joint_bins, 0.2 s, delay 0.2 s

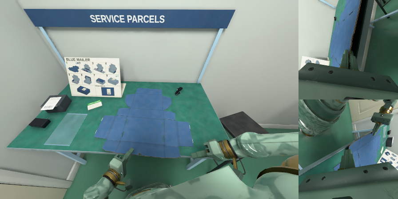R joints 41 98 -96 137 115 -12 12, 209 -257 76, 21 67 -71, 22 68 70, 0. L joints -2 35 -56 119 -29 -27 -24, 321 25 27, 69 -63 -36, -35 14 -92, 2. Torso joints 349. Base. Head -15 46. Camera 139 -21 586, 67 -18 -72, -26 -96 0

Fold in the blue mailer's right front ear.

128 128 127 128 129 128 127 0 141 129 119 146 184 80 121 0 128 128 128 128 128 128
